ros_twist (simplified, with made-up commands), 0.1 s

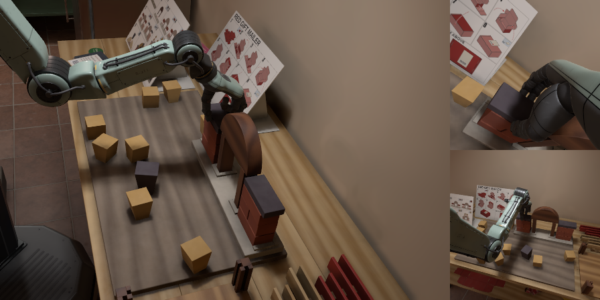R 573 398 181, 0 -1 -100, 70 71 -1, 48, tips 20 21 149, 31 89 150, 9 89 150, -13 51 67. Base. Camera 941 -586 926, -25 73 -64, 90 41 12

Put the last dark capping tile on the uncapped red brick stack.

twist: {linear: {x: 0.000, y: -0.005, z: -0.014}, angular: {x: 0.00, y: 0.00, z: 0.00}}
gripper: {position: 0.034}
thumb: {thumb_x: -0.015, thumb_y: -0.137, thumb_z: 0.044}
index: {index_x: 0.001, index_y: 0.078, index_z: 0.015}
middle: {middle_x: 0.009, middle_y: 0.071, middle_z: 0.030}
ring: {ring_x: 0.000, ring_y: 0.000, ring_z: 0.000}
cmd_vel: {linear: {x: 0.000, y: 0.000}, angular: {z: 0.00}}
